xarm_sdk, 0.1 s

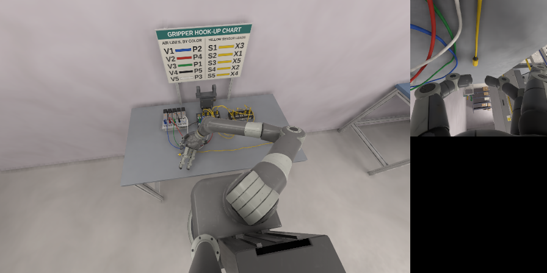R 431 235 902, -15 67 -72, -99 -7 14, 24, tips 0 -25 158, 30 116 164, 0 23 160, -30 124 157. Base. Camera 7 146 1763, 51 -8 -86, -15 -99 0
arm.set_servo_cartesian([431.5, 235.4, 902.1, 169.4, 42.6, -93.2])
arm.set_gripper_position(133)
arm.move_thumb(0.0, -24.7, 157.5)
arm.move_index(30.3, 116.2, 164.3)
arm.move_middle(0.0, 22.6, 159.7)
arm.move_ring(-30.3, 124.4, 157.0)
base.move(0.0, 0.0, 0.0)

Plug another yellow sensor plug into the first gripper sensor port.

arm.set_servo_cartesian([432.6, 235.2, 895.0, 169.4, 42.6, -93.7])
arm.move_thumb(0.0, -25.4, 157.7)
arm.move_index(30.3, 120.5, 160.3)
arm.move_middle(0.0, 22.5, 159.7)
arm.move_ring(-30.3, 125.1, 157.2)
base.move(-0.2, 0.0, 0.0)
